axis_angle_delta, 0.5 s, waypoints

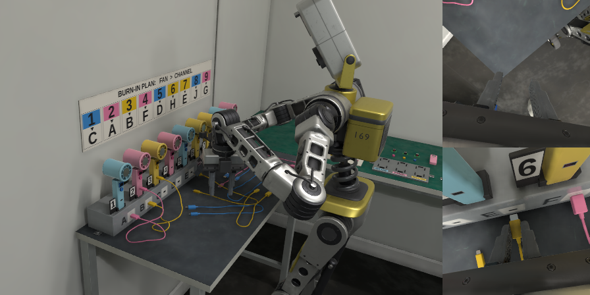R 539 46 47, 52 1 -85, 3 -100 0, 16. L 232 435 232, 0 0 -100, -80 -61 0, 42. Base. Camera -254 1376 808, 43 -82 -39, -87 -49 6

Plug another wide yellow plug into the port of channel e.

right position: 1.4 0.0 -0.2; rotation: 0.25 -0.71 0.66 0.8; gripper: 0.0
left position: 0.0 0.0 0.0
base: 0.0 0.0 0.0
